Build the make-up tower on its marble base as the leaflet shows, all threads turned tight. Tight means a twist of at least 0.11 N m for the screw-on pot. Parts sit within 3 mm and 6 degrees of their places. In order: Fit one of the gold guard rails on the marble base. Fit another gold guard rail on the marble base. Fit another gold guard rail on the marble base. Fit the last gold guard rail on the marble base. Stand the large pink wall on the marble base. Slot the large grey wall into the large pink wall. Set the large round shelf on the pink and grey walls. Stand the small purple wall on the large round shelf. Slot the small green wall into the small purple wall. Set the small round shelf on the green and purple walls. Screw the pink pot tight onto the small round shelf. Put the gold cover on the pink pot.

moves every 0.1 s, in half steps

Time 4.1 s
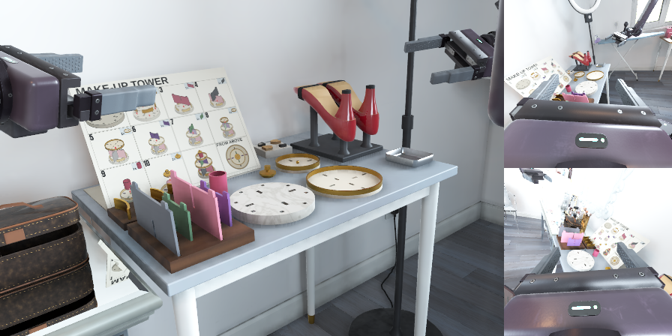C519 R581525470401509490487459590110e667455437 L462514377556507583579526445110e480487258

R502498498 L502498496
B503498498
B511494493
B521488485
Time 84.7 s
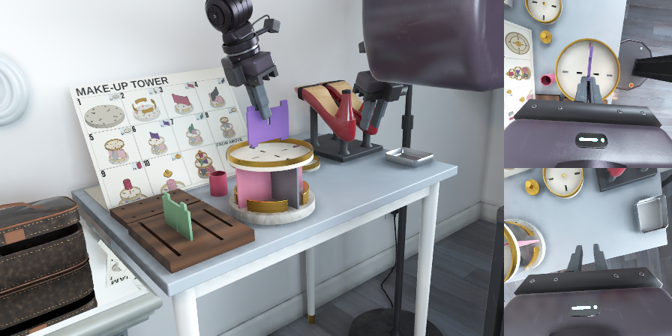C519 R565562497485594531590500544021e632465510 L506549472525595518558500418004e452462396

L502514498
hold
hold
L500498498
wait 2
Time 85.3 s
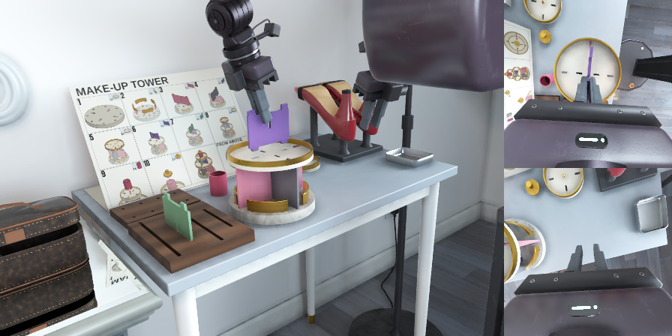C519 R565562497485594531590500544021e632465510 L506550472525595518558500419004e452463397

L500498498
L498498498
hold
hold
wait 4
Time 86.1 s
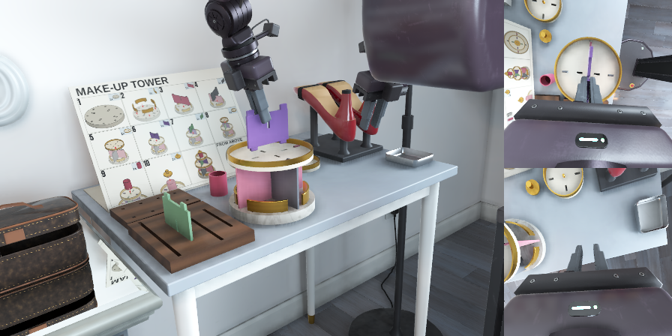C519 R565562497485594531590500544021e632465510 L505550472525595519558500419004e452463397

L504506496500500498500
L504514496
L502516496
L502516498
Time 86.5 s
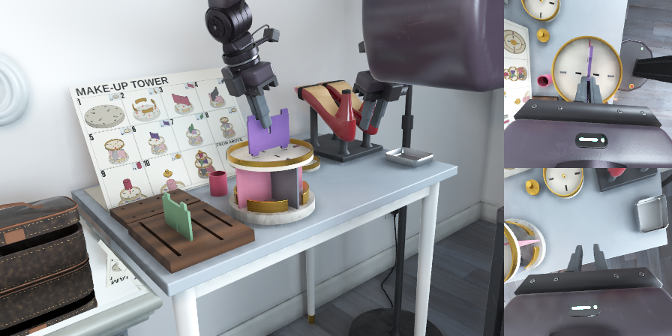C519 R565562497485594531590500544021e632465510 L506553471526595518558500419004e452464397

L502518498
L502516498
L500510498
hold
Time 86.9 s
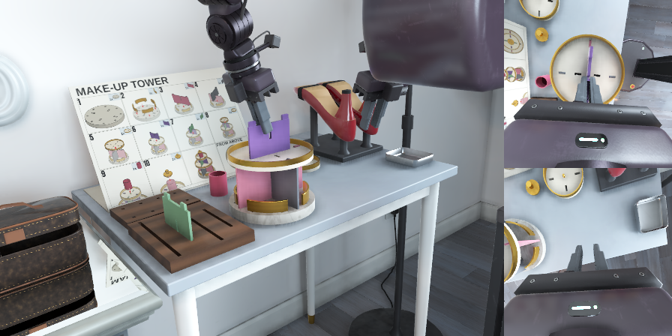C519 R565562497485594531590500544021e632465510 L506555471526595519558500419004e452466397

hold
hold
L500500498
hold
hold
hold
L500498498
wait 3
L502498498500500500524
hold
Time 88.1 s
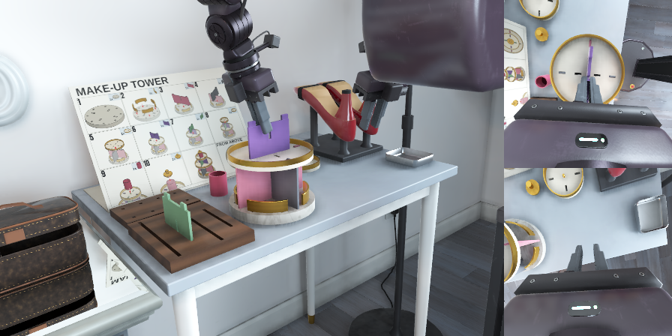C519 R565562497485594531590500544021e632465510 L506555471526595518558500419004e451466397

hold
hold
hold
hold
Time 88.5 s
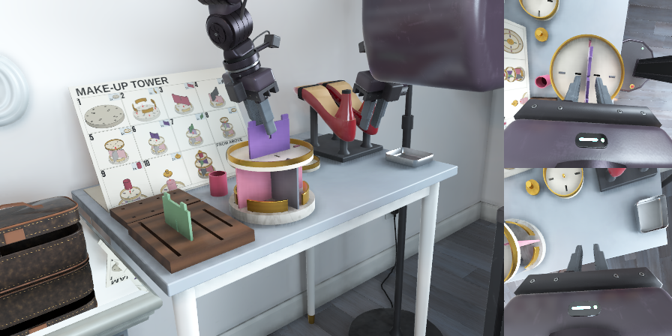C519 R565562497485594531590500544021e632465510 L506555471526595518558500419028e452466397

L500494498
L500472498
L500446498500498500500
L495418494500496500500
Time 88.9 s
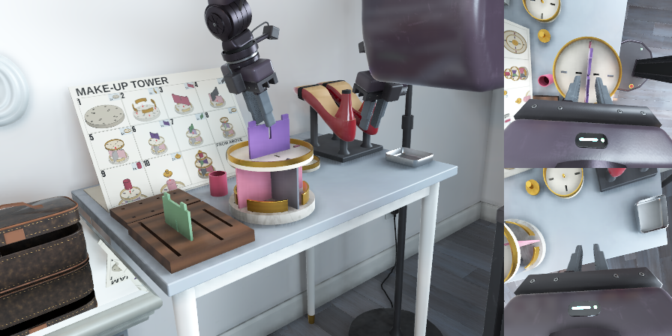C519 R565562497485594531590500544021e632465510 L506549471526595519559500419028e452464396

L481410486500486500500
L450446470500462500500
L424496453498440500500
L414528451498428500500e491528415
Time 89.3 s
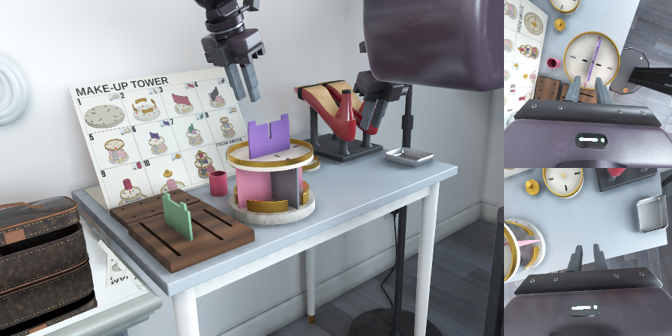C519 R565562497485594531590500544021e632465510 L496538466520595525578500438028e450463382

L420542453500424500500e498528426
L427544458500422502500
L429542458500422502500
L429542458500422502500
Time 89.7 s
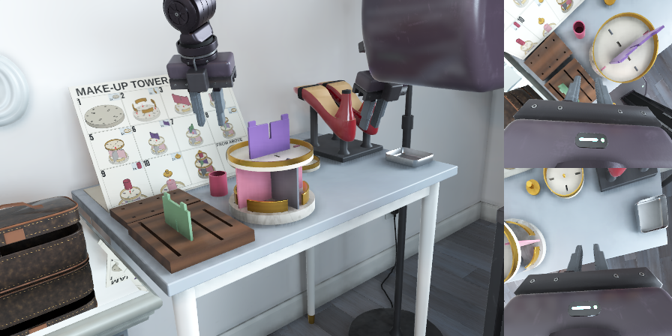C519 R565562497485594531590500544021e632465510 L478547456503595532600500492028e450470366

L427544456500422500500
L430550454500426500500
L433554456500434502500
L451554468500452502500
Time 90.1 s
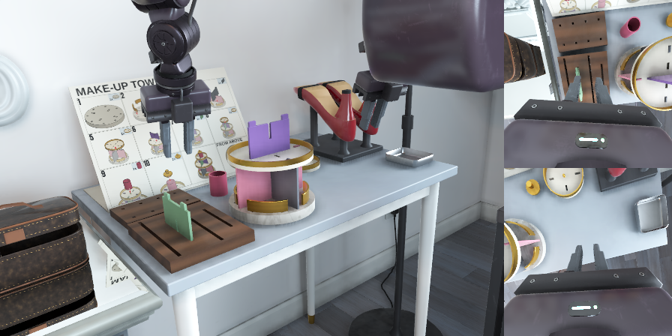C519 R565562497485594531590500544021e632465510 L462559446486595528589500546028e451475358

L472552480500468500500
L489540489500484500500
L498526496
hold
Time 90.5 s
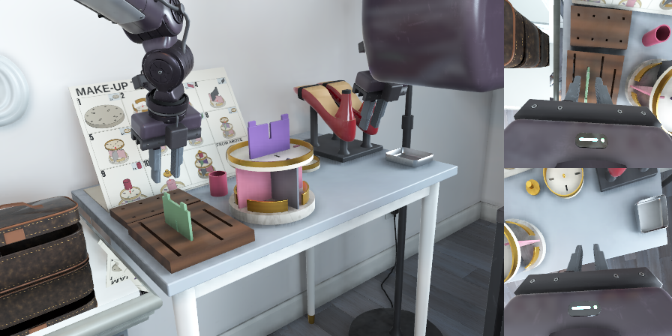C519 R565562497485594531590500544021e632465510 L458568444482595526581500559028e451477358

hold
L502498498
hold
hold
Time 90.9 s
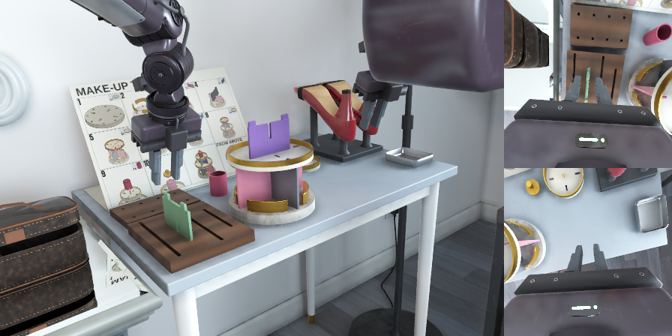C519 R565562497485594531590500544021e632465510 L458568444482595526581500558028e451477358

hold
hold
L504498500
L506498502
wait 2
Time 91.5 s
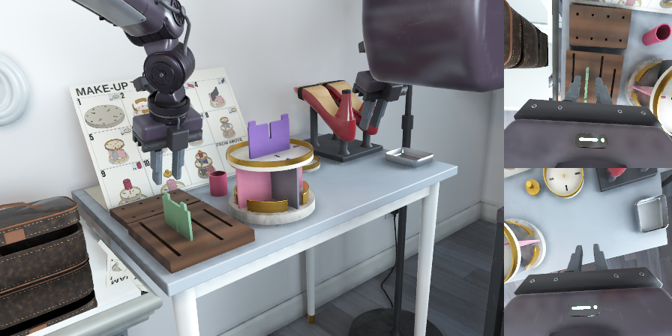C519 R565562497485594531590500544021e632465510 L458568444482595526581500558028e451477359

L502502498
L502522498
L504544500498500502500e492500529
L504552502e491504533
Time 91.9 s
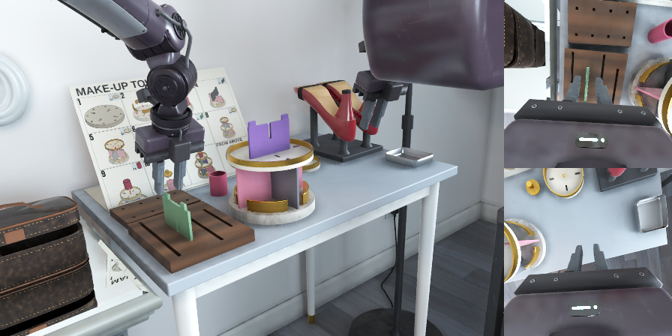C519 R565562497485594531590500544021e632465510 L459575444481595525581501558028e451477361

L502548502
L502540498
L502526496
L502512498
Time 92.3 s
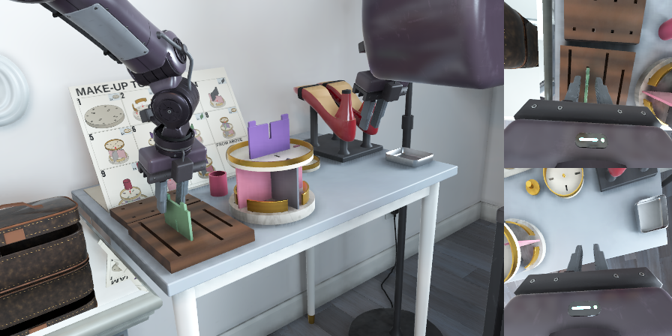C519 R565562497485594531590500544021e632465510 L459583444481595525581501558028e450479365

hold
hold
L502498500502500500472
hold
L502498498500500500500
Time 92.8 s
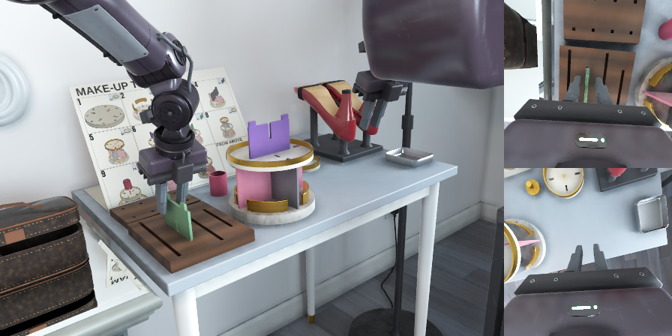C519 R565562497485594531590500544021e632465510 L459583444481595526581500558028e450479364

hold
hold
hold
L502494498
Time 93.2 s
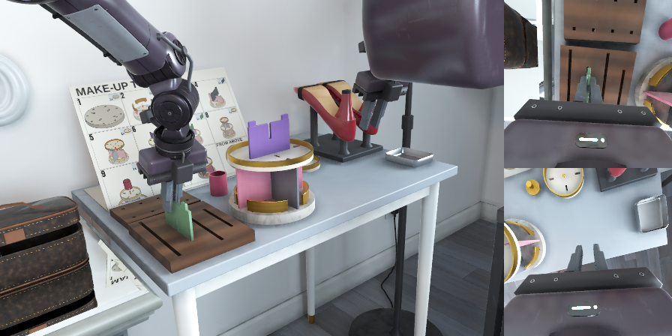C519 R565562497485594531590500544021e632465510 L459583444481595525581501558005e450479365

L502476498
L502452500
L502426498
L504406500
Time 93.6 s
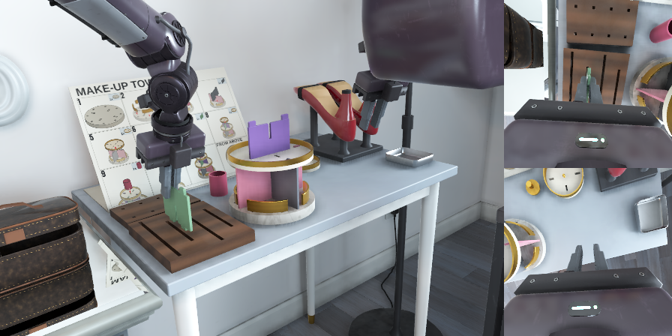C519 R565562497485594531590500544021e632465510 L459573444481595526581500558005e451478361

L513392507
L529390518
L551404536
L572422552e486452591
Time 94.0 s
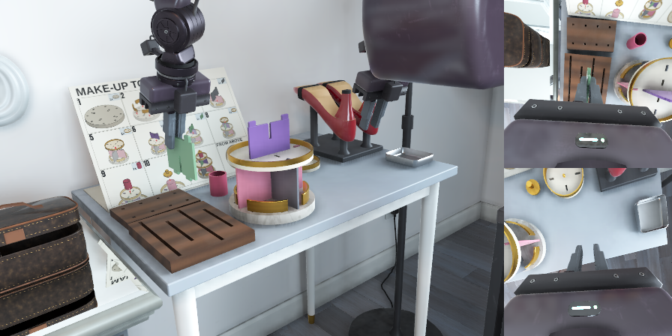C519 R565562497485594531590500544021e632465510 L464551448481595526581500558005e450473364

L587436563500500500500e496428614
L591444564e516404622
L591448564e534396617
L589450564e549404606
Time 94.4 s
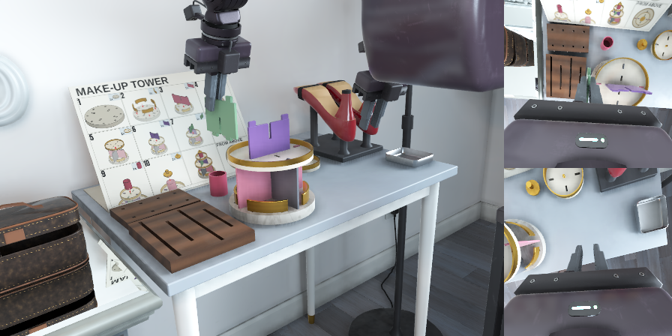C519 R565562497485594531590500544021e632465510 L483538463481595526581500558005e453454389

L587452561e560414595
L584460557e561436585
L568486548e548472574
L549512534e531498561
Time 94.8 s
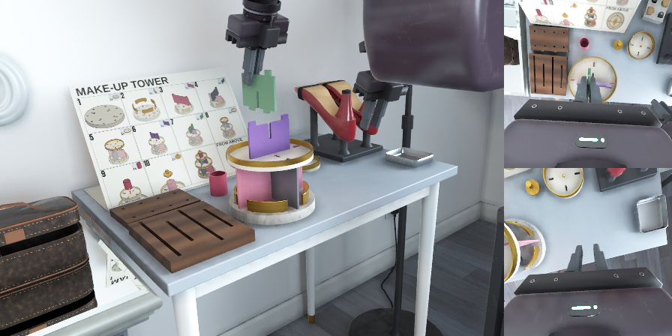C519 R565562497485594531590500544021e632465510 L501531475481595526581501558005e466440408

L525526518
L508524505
L500514496
hold
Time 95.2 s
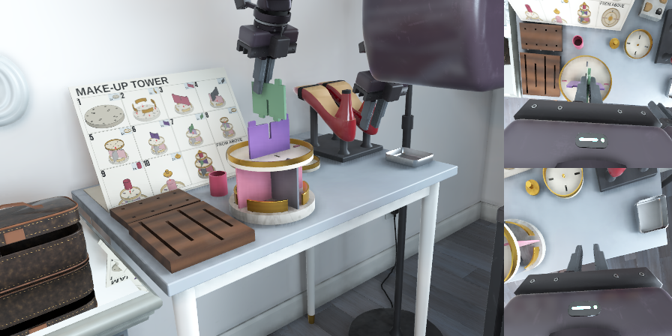C519 R565562497485594531590500544021e632465510 L504536478481595526581500558005e467442414

L500500496
hold
hold
hold
L498498496
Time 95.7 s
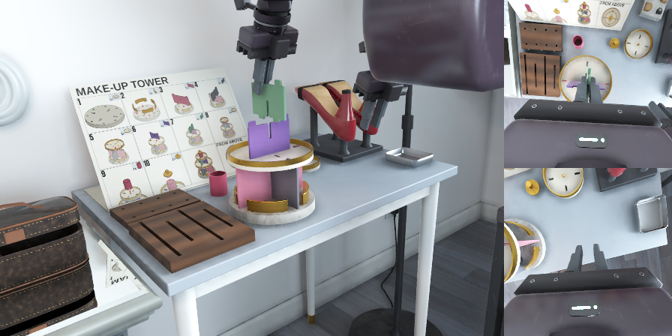C519 R565562497485594531590500544021e632465510 L504536478481595526581500558005e467442414

hold
L498498496
hold
L500500498
hold
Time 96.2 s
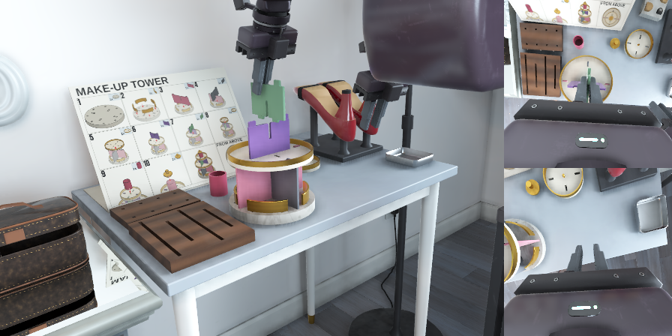C519 R565562497485594531590500544021e632465510 L504536478481595526581500558005e467442413

hold
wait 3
L500504498
L500514498502500500500
L500526498
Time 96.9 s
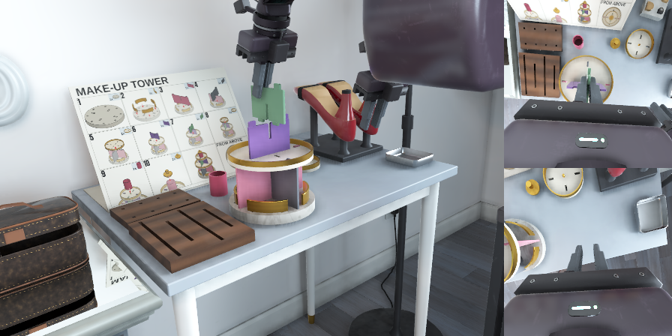C519 R565562497485594531590500544021e632465510 L503539478481595527581500558005e467443414

L500534498
L500536498
L500536498
L500530498
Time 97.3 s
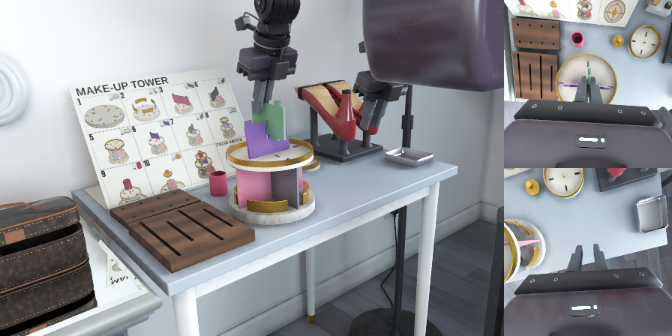C519 R565562497485594531590500544021e632465510 L503547478481595526581500558005e466447417

L502522498
L500512498
hold
L500512496
